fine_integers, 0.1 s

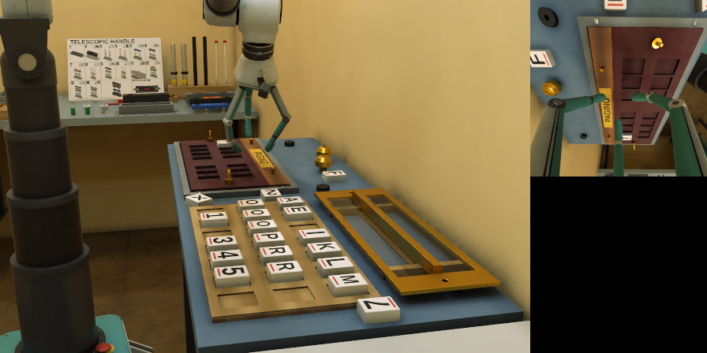R 421 -133 71, 6 36 -93, -78 60 18, 57, tips 0 -35 200, 30 17 199, -30 17 200. Base. Camera 25 -1263 360, 34 90 -29, 94 -35 0
42125,-13337,7144,-12457,26123,4480,5676,0,-3506,19957,3010,1707,19934,-3003,1735,19971,0,0,0

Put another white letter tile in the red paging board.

41721,-20071,7106,-12461,26319,4279,5703,0,-3528,19960,3046,1703,19940,-3033,1756,19976,-2,-6,0
